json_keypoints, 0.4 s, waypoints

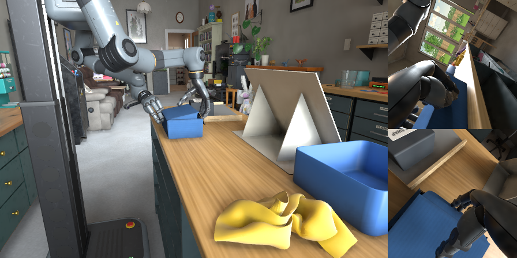R 444 -43 891, -53 2 -85, 85 -2 -53, 92, tips 17 -7 123, 29 101 125, 6 101 124, -17 101 121. L 305 -53 855, 45 -46 -77, 3 86 -50, 0, tips 16 -45 122, 24 -51 125, 6 -47 123, -14 -43 57. Base. Camera 194 -1040 1096, 25 93 -27, 97 -26 -1
{"right": {"points": [508.0, -44.7, 992.6, 396.7, -41.6, 921.0, 491.4, -43.7, 861.3], "thumb": [17.1, -7.4, 123.1], "index": [28.5, 100.7, 125.0], "middle": [5.6, 101.4, 124.4], "ring": [-17.4, 100.8, 121.1]}, "left": {"points": [251.8, 2.4, 947.3, 305.7, -44.0, 850.1, 305.2, -61.2, 860.1], "thumb": [16.1, -45.3, 121.6], "index": [23.9, -51.4, 124.7], "middle": [5.6, -47.2, 122.6], "ring": [-13.5, -42.5, 56.8]}, "base": [0.0, 0.0, 0.000]}

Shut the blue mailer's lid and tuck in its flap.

{"right": {"points": [495.4, -43.5, 992.5, 389.2, -41.7, 912.1, 492.4, -43.3, 859.3], "thumb": [17.1, -13.4, 122.1], "index": [29.6, 107.1, 123.6], "middle": [5.6, 108.4, 125.3], "ring": [-18.4, 106.8, 121.1]}, "left": {"points": [253.5, 2.6, 947.4, 307.6, -43.7, 850.3, 307.1, -61.0, 860.3], "thumb": [22.1, -76.3, 103.6], "index": [21.9, -31.5, 114.7], "middle": [5.6, -33.6, 113.5], "ring": [-13.4, -42.1, 57.1]}, "base": [-0.1, 0.0, 0.000]}
